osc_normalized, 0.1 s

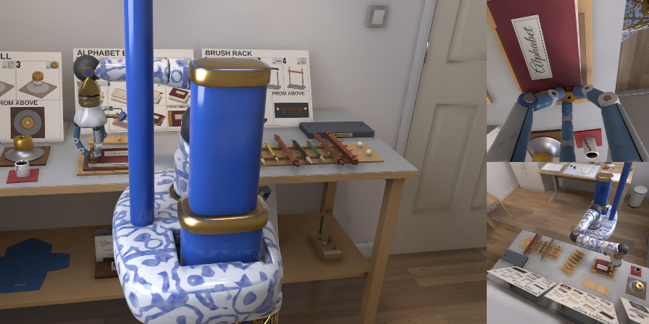R 414 266 853, 1 -1 -100, -79 62 -1, 15, tips 0 -14 146, 16 8 147, -14 6 147. Base. Camera -1033 200 1476, 88 -24 -41, -23 -97 6

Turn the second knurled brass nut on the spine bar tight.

[-0.001, -0.003, -0.002, 0.000, -0.001, -0.331, 0.99, 0.000, 0.000, 0.000, 0.000, 0.000, 0.000, 0.000, 0.000, 0.000, 0.000, 0.000, 0.000]
